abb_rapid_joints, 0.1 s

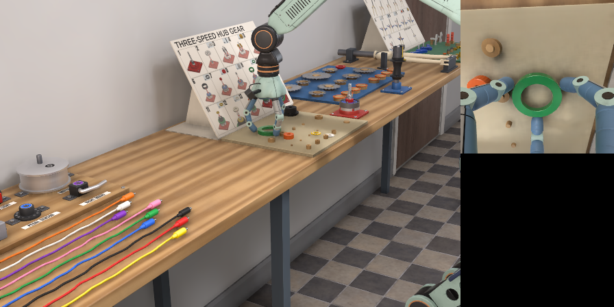R joints -22 45 79 -5 48 47, 531 224 24, 0 0 -100, 92 -38 0, 67, tips 0 -42 146, 36 21 146, -35 20 146. Torso joints 244. Base. Camera -612 1503 551, 67 -66 -33, -71 -70 -4
MoveAbsJ [-21.8,45.0,78.5,-4.5,47.8,47.1], vmax, fine, tool0;
g_MoveTo 67.1;
Set_thumb [0.0,-42.4,145.9];
Set_index [35.8,20.8,146.0];
Set_middle [-35.3,20.3,145.8];
Set_torso [244.4];
Set_base [0.0,0.0,0.0];

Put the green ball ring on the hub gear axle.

MoveAbsJ [-21.8,45.2,78.6,-4.6,47.5,47.1], vmax, fine, tool0;
g_MoveTo 62.2;
Set_thumb [0.0,-40.8,144.6];
Set_index [33.1,19.5,143.4];
Set_middle [-33.1,19.0,142.7];
